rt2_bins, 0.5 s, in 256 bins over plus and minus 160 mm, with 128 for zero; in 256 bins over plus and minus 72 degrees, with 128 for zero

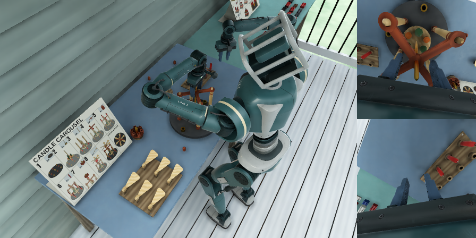R 448 -253 182, 0 0 -100, 43 90 0, 34. L 345 86 225, 0 0 -100, -24 97 0, 58. Base. Camera -324 835 1249, 46 -43 -78, -68 -73 0

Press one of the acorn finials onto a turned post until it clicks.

0 128 128 128 128 128 128 177 128 128 167 128 128 128 121 128 128 128
